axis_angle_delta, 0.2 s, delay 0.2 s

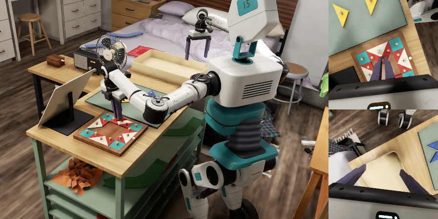R 544 -70 962, 0 0 -100, 0 100 0, 128. L 223 561 859, 6 -17 -98, -93 -38 1, 10. Base. Camera -965 1003 1687, 74 -43 -52, -46 -89 8

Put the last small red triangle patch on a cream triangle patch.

right position: 0.0 0.0 0.0
left position: 0.7 9.8 -1.3; rotation: 0.02 0.00 1.00 38.4; gripper: 0.0
base: 0.0 0.0 0.0
